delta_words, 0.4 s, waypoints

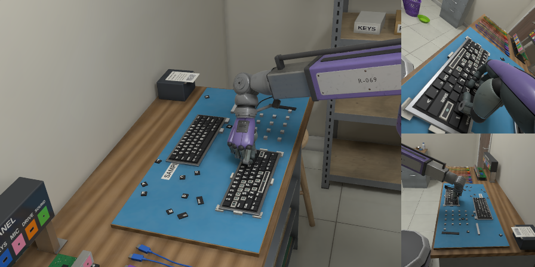R 80 848 1150, 10 100 -2, -34 2 -94, 0, tips 18 34 105, 19 60 104, 7 32 71, -7 29 66, -17 31 57. Base. Camera 872, -4 54 84, 100 8 0

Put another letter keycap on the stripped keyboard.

R right 4 up 17 away 43 ccw 2 tipleft 1 open 12t500492499i499509501m499503512r499502508l499501508
